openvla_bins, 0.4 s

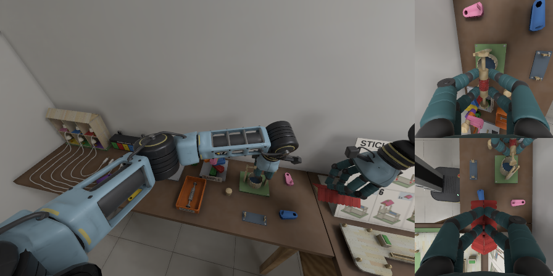R 372 139 446, -35 66 67, 21 -64 74, 0, tips 19 -6 131, 19 7 130, -19 8 131, -19 -9 131. L 200 114 577, 8 51 86, -22 85 -49, 10, tips 19 12 131, 19 -13 131, -19 -13 131, -19 13 131. Base. Camera 604, 0 -76 -65

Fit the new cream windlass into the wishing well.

128 128 128 128 128 128 0 128 128 128 128 128 128 128 128 128 128 128 128 130 131 141 128 128 128 0 128 128 128 128 128 128 128 128 128 128 128 128 128 128 128
